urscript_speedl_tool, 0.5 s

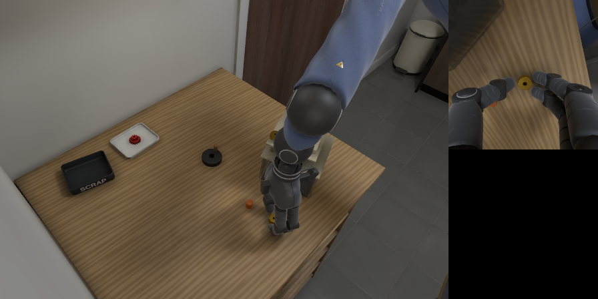R 146 727 435, 0 100 0, 29 0 -96, 30, tips 0 -27 177, 15 26 179, -15 26 178. Base. Camera 754, 2 74 67, 100 -3 0

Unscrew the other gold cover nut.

speedl(in_tool([0.003, -0.005, -0.100, 0.00, 0.00, 0.46]), a=5)
rq_move(204)
set_thumb([0.000, 0.000, 0.000])
set_index([0.000, 0.000, 0.000])
set_middle([0.000, 0.000, 0.000])
set_base([0.000, 0.000, 0.000])
